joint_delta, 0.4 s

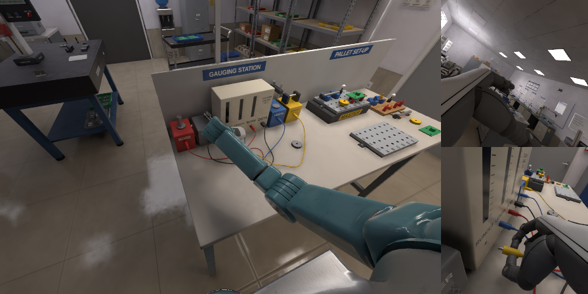R joints 43 7 -25 73 -24 -96 116, 620 -283 42, 47 -2 -88, -5 -100 0, 2, tips 18 34 106, 22 56 108, 7 46 62. L joints 103 127 6 144 88 -94 120, 142 417 633, 99 12 -4, 10 -92 -37, 96, tips 15 12 123, 21 -106 124, 4 -106 125. Torso joints 335. Base. Head -22 45. Camera 134 -31 544, 66 -27 -71, -38 -93 0

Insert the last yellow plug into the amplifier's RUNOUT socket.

R504497500484499512505498t502506498i498492495m500500500
